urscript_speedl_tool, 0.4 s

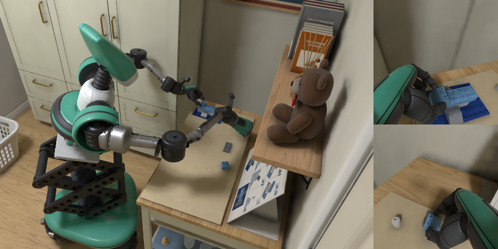R 330 1026 1177, 12 88 46, 96 1 -26, 14, tips 15 25 124, 15 65 125, 7 44 64, -10 41 57, -22 41 52. L 122 988 1339, 62 74 -26, -41 2 -91, 13, tips 18 -29 123, 17 -68 125, 6 -45 62, -10 -42 56, -22 -42 51. Base. Camera 1057, 3 65 76, 100 -5 0

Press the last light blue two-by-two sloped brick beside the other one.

speedl(in_tool([0.013, -0.016, -0.017, 0.04, 0.00, -0.08]), a=5) # right
rq_move(255) # right
set_thumb([0.000, 0.000, 0.000]) # right
set_index([0.000, 0.000, 0.000]) # right
set_middle([0.000, 0.003, -0.002]) # right
set_ring([-0.001, 0.006, -0.004]) # right
set_little([0.000, 0.000, 0.000]) # right
speedl(in_tool([0.007, -0.001, -0.010, 0.00, 0.00, 0.00]), a=5) # left
rq_move(255) # left
set_thumb([-0.005, 0.067, 0.037]) # left
set_index([-0.012, -0.069, 0.040]) # left
set_middle([0.000, 0.000, 0.000]) # left
set_ring([0.001, -0.004, -0.001]) # left
set_little([0.000, 0.000, 0.000]) # left
set_base([0.000, 0.000, 0.000])
